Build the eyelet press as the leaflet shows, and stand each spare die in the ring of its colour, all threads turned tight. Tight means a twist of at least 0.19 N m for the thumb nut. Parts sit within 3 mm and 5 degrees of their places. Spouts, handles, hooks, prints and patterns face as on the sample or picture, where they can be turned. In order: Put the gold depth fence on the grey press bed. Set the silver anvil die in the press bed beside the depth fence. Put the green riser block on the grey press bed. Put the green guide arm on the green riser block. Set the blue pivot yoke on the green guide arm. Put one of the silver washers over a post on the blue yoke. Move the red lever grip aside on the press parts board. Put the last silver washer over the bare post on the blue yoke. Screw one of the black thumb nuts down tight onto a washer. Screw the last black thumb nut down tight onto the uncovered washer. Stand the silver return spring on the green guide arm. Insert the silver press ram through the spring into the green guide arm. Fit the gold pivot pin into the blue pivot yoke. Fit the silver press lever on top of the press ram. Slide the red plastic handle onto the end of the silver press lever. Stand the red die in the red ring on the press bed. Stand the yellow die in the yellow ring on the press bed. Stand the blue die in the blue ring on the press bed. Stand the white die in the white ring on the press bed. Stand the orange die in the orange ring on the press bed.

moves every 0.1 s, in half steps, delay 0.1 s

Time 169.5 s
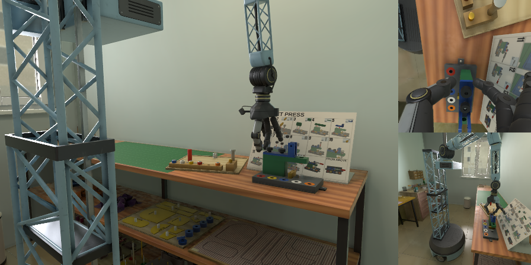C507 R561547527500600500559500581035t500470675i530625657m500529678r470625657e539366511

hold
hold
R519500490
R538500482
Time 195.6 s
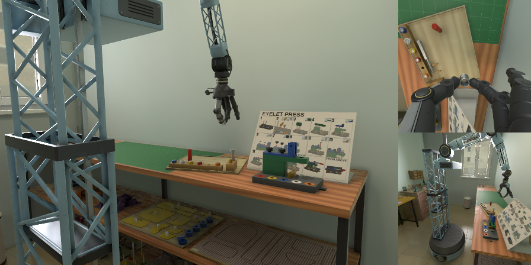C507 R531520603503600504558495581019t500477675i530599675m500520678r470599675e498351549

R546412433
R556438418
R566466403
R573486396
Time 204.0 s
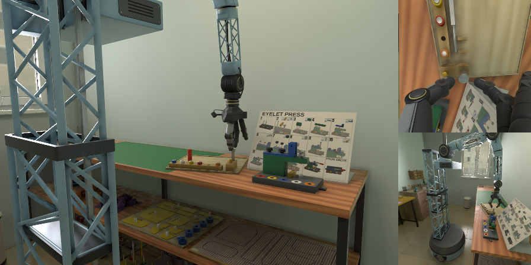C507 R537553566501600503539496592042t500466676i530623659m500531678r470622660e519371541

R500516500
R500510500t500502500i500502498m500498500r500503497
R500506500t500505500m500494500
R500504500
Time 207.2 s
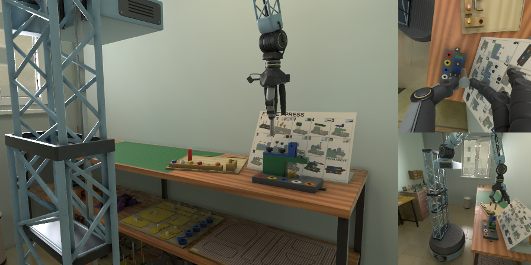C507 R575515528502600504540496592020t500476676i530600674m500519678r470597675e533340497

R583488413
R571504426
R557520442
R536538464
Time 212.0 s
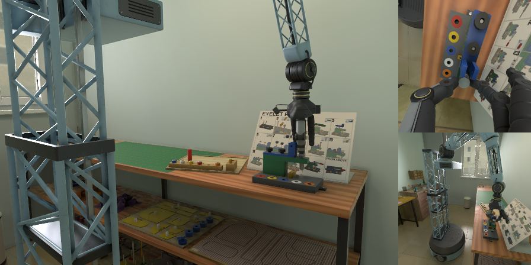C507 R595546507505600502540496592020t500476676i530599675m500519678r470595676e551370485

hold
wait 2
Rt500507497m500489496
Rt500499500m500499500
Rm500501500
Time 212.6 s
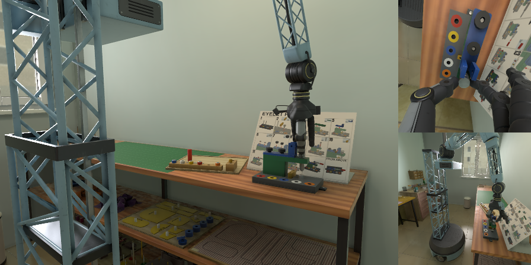C507 R595546507505600502540496592020t500476676i530599675m500519678r470595676e551370485

hold
Rt500499500m500500499
Rm500501500
Rt500495500i500502499m500505500r500502499
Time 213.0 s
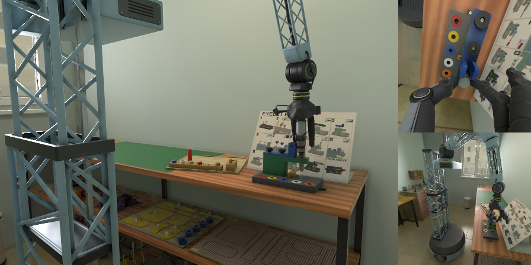C507 R595546507505600502540496592024t500474676i530599675m500522678r470595676e551370485

Rt500494500i500513492m500507500r500515492
Rt500496500i500519488m500505500r500520489
R500498500t500499500i500519487r500520488
R500490500t500501500i500512491r500516489
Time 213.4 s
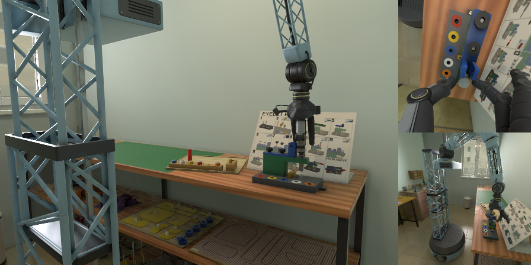C507 R595546507505600502540496592035t500469676i530614666m500527678r470610668e551370485

R500480500i500507494r500511491
R502464500500502500500i500505496
R500452502500504500500r500502498
R488450513500510500500r500505496
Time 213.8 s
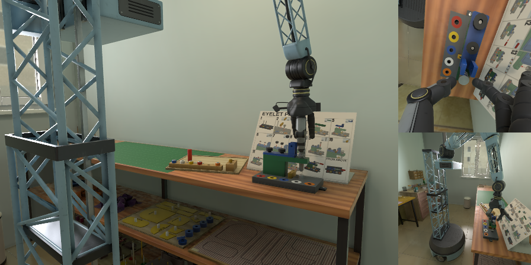C507 R595540507505600502541496591034t500470676i530623659m500527678r470620661e549364484

R471460523500520500500t500502500m500498500r500505495
R451482539500534502500m500496499r500503497
R433502553502544502500t500506498i500497503m500490497r500498501
R420520561502552500500t500501500i500500499m500498500r500501499
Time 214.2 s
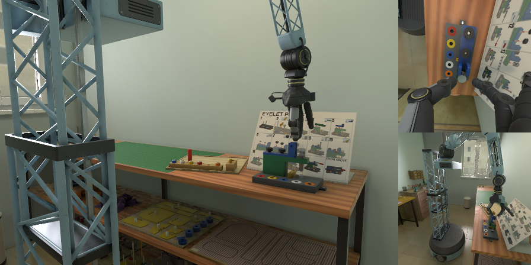C507 R589534512505600502553496584032t500471676i530624657m500526678r470624658e545358490

R414528564500556500500i500501499m500503501
R412532564500556502500
R414532564502556502500
R414530562502556500500m500501500
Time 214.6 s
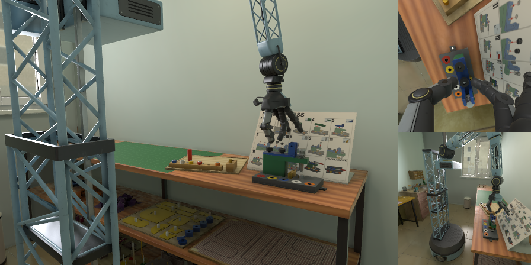C507 R570540526505600500585496553030t500472676i530625657m500525678r470624657e535360514

R414528562502558500500
R412530564502556500500
R412530564502556500500
R414532562502556500500
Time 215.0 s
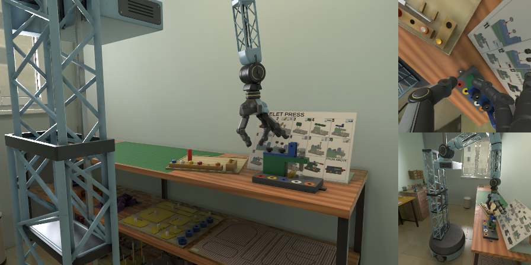C507 R554545538505600500598495518030t500472676i530625657m500526678r470624657e527363528

R418532561502554498500
R432536550500544500500
R447538538500532500500
R469532523500520500500
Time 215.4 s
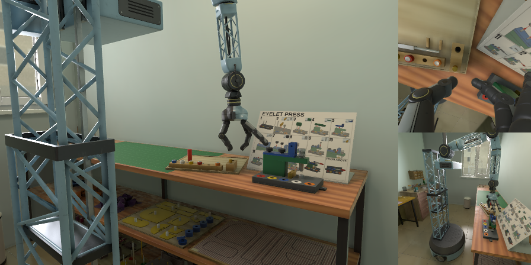C507 R536553551505600498597495477030t500472676i530625657m500526678r470624657e514371546

R485524508
R496512502502502500500
hold
hold
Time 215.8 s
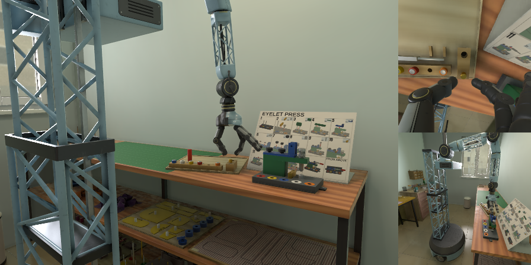C507 R533558553505600498595495470030t500472676i530625657m500526678r470624657e513374547

hold
R500504502
R500508500
R500518500
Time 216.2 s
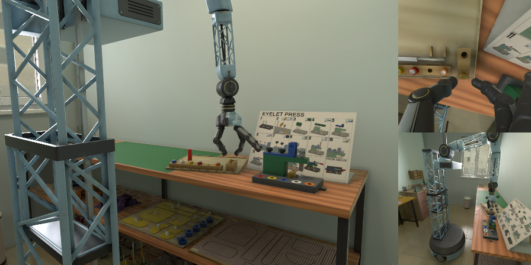C507 R533558553505600498595495470030t500472676i530625657m500526678r470624657e514374547

R500524500
R498526500
R498524500
R500518500
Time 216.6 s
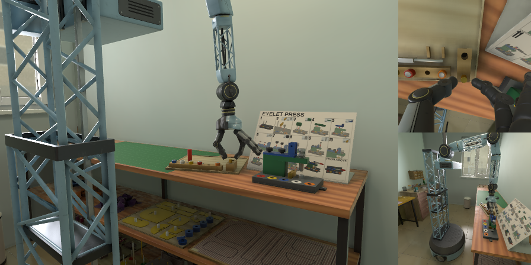C507 R532563553504600498595495470030t500472676i530625657m500526678r470624657e515380547

R502512500t500502500m500498500
R500506500t500505500m500495500
hold
R500502500t500505500m500495500
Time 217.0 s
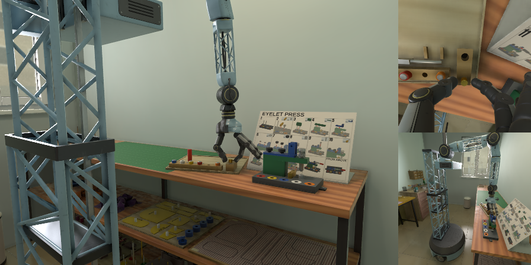C507 R533565553505600498595495470025t500475676i530625657m500523678r470624657e515381547

Rt500505500m500495500
R500502498t500505500m500495500
R500502500t500505500m500495500
R498502500t500505500m500495500
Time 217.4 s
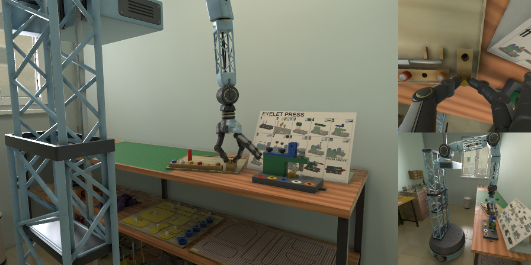C507 R533566553505600498595495470014t500480676i530625657m500518678r470624657e516382547

Rt500502499i500499501m500496498
Rt500506497i500495504m500487494r500495504
Rt500511495i500493506m500480491r500493506
R500498500t500513494i500493506m500479490r500492506
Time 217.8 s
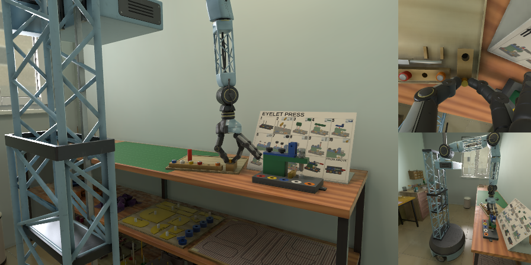C507 R532566553505600498595495470011t500481676i530624658m500516678r470624658e516382547

R500490500t500513494i500492506m500479491r500492506
R500478500t500513495i500492506m500480491r500492506
R500456500i500492506r500492505
R502436500i500492505r500492505
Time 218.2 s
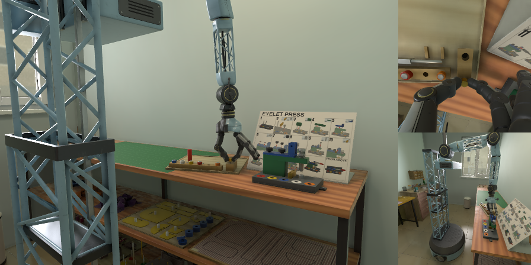C507 R532563553505600498595495470010t500482675i530613666m500515677r470612666e515377547

R502418498500500502500i500492505r500492505
R505408495497502506500i500493504r500492505
R514404484496508516500i500492504r500492504
R523406473497514526500r500491504
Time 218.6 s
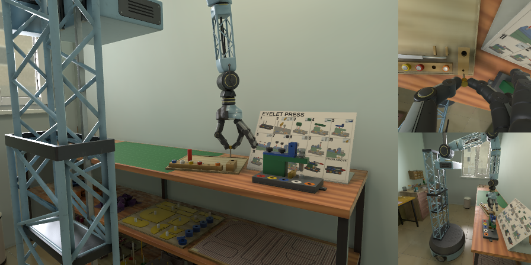C507 R533548553503600498595496470010t500482675i530605671m500515677r470604671e511365545

R539410456498518534500i500494503r500493503
R549418441501522540500i500495502
R557436428512526536500e574472402
R560456422521528525500e575482396
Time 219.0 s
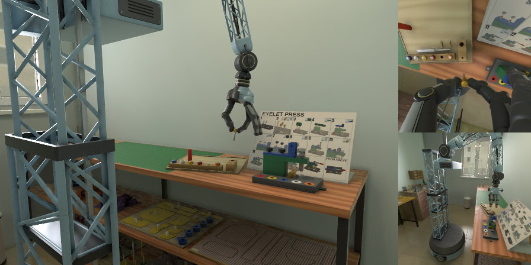C507 R539529544482598498590516458010t500482675i530597675m500515677r470595675e516351533

R553478426527526511500e571488396
R544492433528524499500e565488391
R539498440529524491500e560488386
R532500447528522487500e554492386
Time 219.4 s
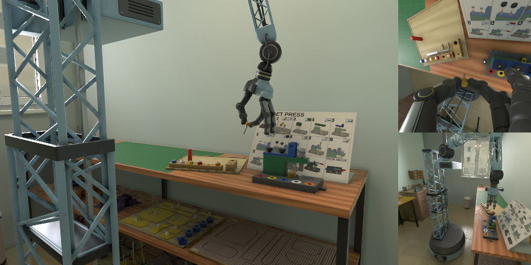C507 R551523529475594523578533447010t500482675i530595676m500515677r470595676e533347506

R527500455526518483500e546494387
R523502460524516483500e541502392
R520502464522514482500e534506399
R518500468520514480500e530506403
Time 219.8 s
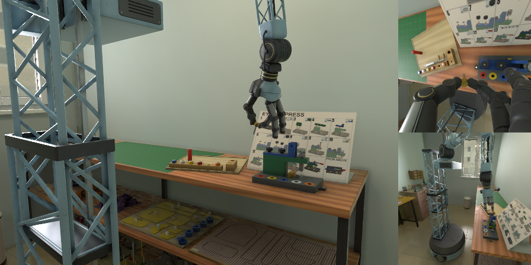C507 R556523521488591540575535443010t500482675i530595676m500515677r470595676e540347489

R515502472520512480500e527512407
R513502471520512480500e526520414
R516504470523512479500e524528434
R520502466528512471500e524540448
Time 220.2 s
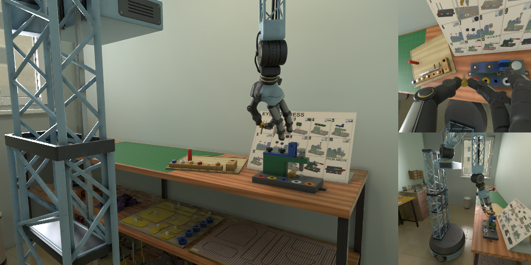C507 R561523515507584554574532441010t500482675i530595676m500515677r470595676e547350467

R523504462531514463500e530560447
R523508458533516458500
R523512458534516454500
R519516462534514454500
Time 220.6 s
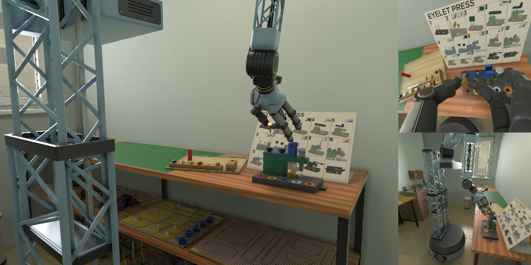C507 R566523507533565569576525440010t500482675i530595676m500515677r470595676e553366455

R516516468532512453500
R515516472532510453500
R515518472532508453500
R515524474529506455500
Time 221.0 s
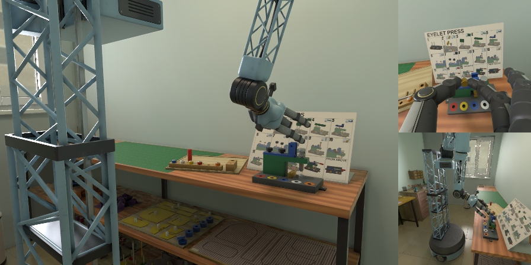C507 R571526500555535576577512438010t500482675i530595676m500515677r470595676e558392440

R513530477527504457500
R510542483522502464500
R505556489517500476500
R502560496512500487500
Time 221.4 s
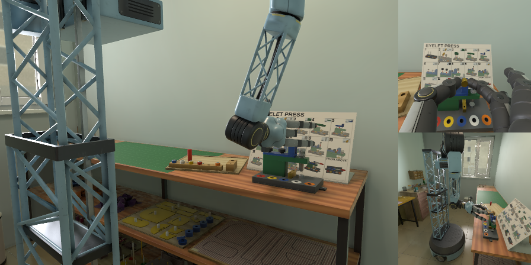C507 R574531496563508577577502437010t500482675i530595676m500515677r470595676e557413432

R502558502
R502544504
R502528504
R500514502
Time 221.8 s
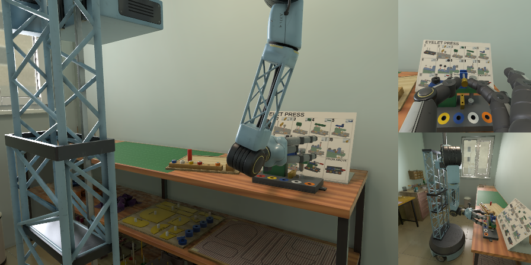C507 R575542495563500578578501437010t500482675i530595676m500515677r470595676e554429431

hold
hold
hold
R502500502
R504500502
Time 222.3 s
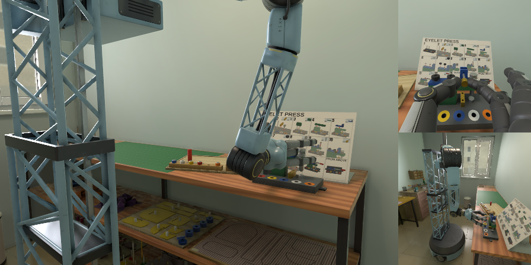C507 R575544495563500577577501437010t500482675i530595676m500515677r470595676e554431431

R505500505
R505502505
R505502507500500498500
R505500509
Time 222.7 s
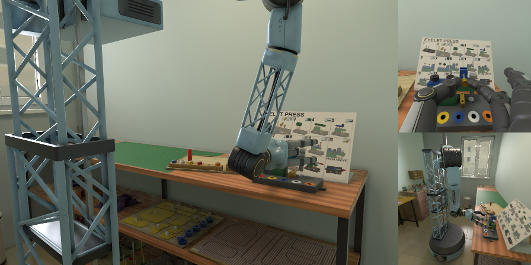C507 R576544496563500578578501437010t500482675i530595676m500515677r470595676e554431431

R505500509
R507500509
R507500509
R507500509
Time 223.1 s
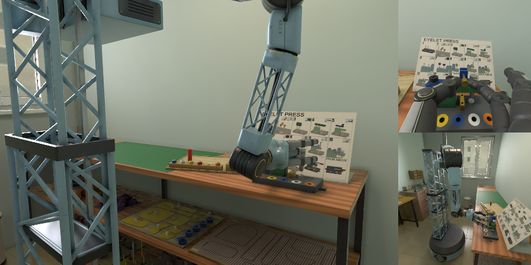C507 R577545498563500578578500437010t500482675i530595676m500515677r470595676e554431432

R505500509
R505500511
R507498511
R507498509
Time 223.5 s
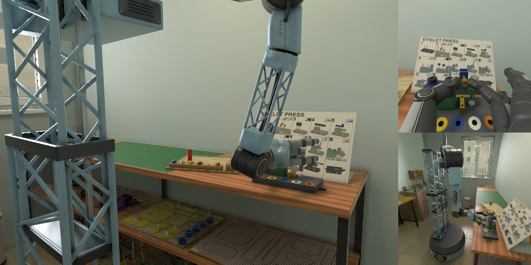C507 R579545500563500578578500437010t500482675i530595676m500515677r470595676e554431433

R507500509
R505500509
R505500509
R507500509
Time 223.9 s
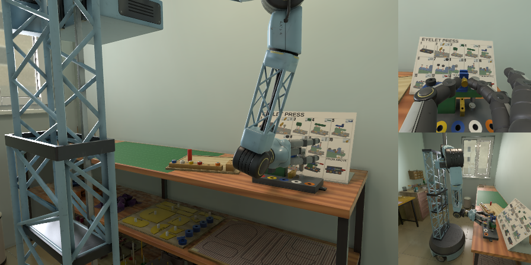C507 R580545502563500578578500437010t500482675i530595676m500515677r470595676e554431434

R507500509
R507498511
R507498511
R507500509
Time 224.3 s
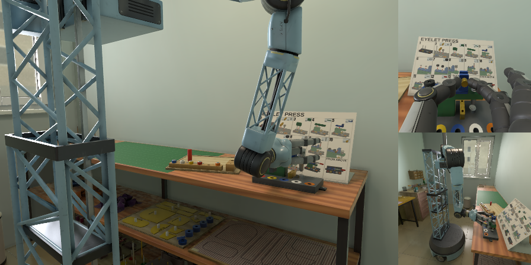C507 R582545504563500578578500437010t500482675i530595676m500515677r470595676e554431435

R505500507
hold
R500498502
hold
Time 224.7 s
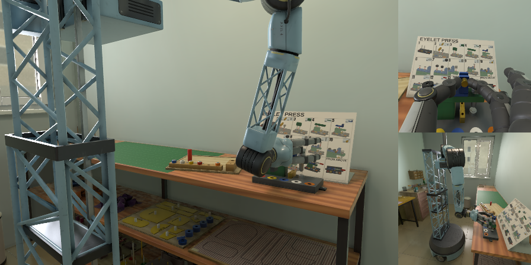C507 R583545505563500578578500437010t500482675i530595676m500515677r470595676e554431436

hold
Rt500508497m500488495
Rt500501499m500498499
Rt500499500m500501500
hold
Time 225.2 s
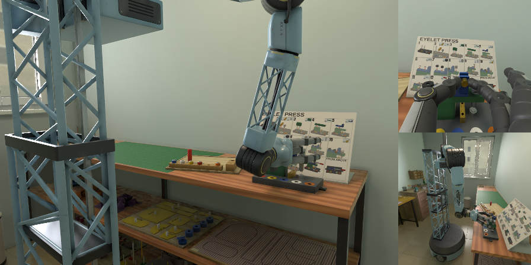C507 R583545505563500578578500437012t500481675i530595676m500517678r470595676e555431436

Rt500499500
Rt500499500m500500499
Rt500496500i500502499m500504500r500502499
Rt500495500m500504500
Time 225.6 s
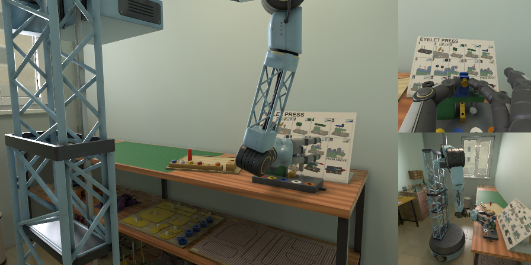C507 R583544505563500578578500437014t500480675i530595676m500518677r470595676e555431436

Rt500496500
Rt500498500i500512494r500512494
Ri500516491m500501500r500516491
Ri500516490r500520488
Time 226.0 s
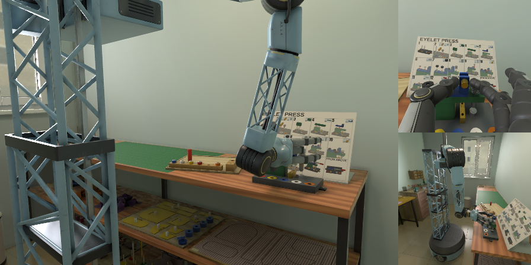C507 R583544505563500578578500437022t500476675i530599674m500521678r470599674e555431436

Ri500515489r500517488
Rt500500501i500512491r500512491
Ri500510493r500507494
R496498498i500505496r500504497
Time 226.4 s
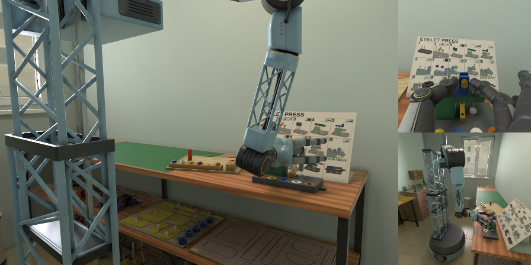C507 R583544505563500578578500437022t500476676i530620660m500522678r470621659e555431436

R491498491i500503498
R486492482r500501499
R481478478e503480490
R476462479500498502500e507462493
